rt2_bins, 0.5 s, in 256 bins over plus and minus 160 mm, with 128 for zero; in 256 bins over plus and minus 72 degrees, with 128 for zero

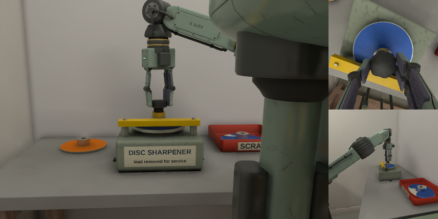R 710 250 182, 0 0 -100, 43 -90 0, 47. Camera -129 240 304, 98 -1 -18, -1 -100 0

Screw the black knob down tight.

0 128 128 128 128 128 128 124
